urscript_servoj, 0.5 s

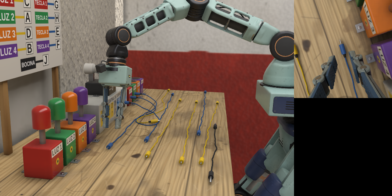R joints 11 64 55 74 -42 56 -40, 611 267 881, 2 26 -97, 99 -13 -1, 30. Torso joints 349. Base. Camera 353 1323 1205, 13 -97 -22, -99 -14 1
servoj([0.1854, 1.1166, 0.9609, 1.2962, -0.7269, 0.9808, -0.6953])
rq_move(200)
set_torso([0.349])
set_base([0.000, 0.000, 0.0000])

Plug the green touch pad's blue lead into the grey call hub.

servoj([0.1575, 1.1352, 0.9584, 1.2702, -0.7340, 0.9786, -0.7161])
set_base([0.000, 0.000, -0.0001])
